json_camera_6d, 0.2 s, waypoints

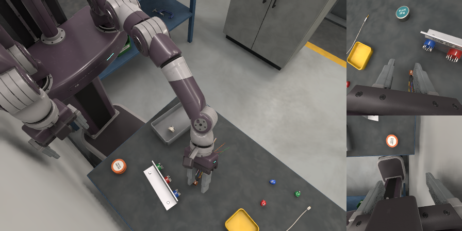R -281 61 575, 0 47 88, -58 72 -38, 94. L 79 218 681, -3 92 39, -75 -28 60, 42. Camera 754, -1 -47 -88
{"right": {"position": [-0.281, 0.061, 0.575], "rotation": [0.816, 0.508, -0.276, -0.578, 0.720, -0.383], "gripper": 0.094}, "left": {"position": [0.079, 0.218, 0.681], "rotation": [-0.659, 0.275, -0.700, -0.751, -0.279, 0.598], "gripper": 0.042}}

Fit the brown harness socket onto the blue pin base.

{"right": {"position": [-0.281, 0.061, 0.575], "rotation": [0.816, 0.508, -0.277, -0.578, 0.720, -0.384], "gripper": 0.094}, "left": {"position": [0.071, 0.215, 0.688], "rotation": [-0.633, 0.284, -0.720, -0.771, -0.319, 0.552], "gripper": 0.042}}
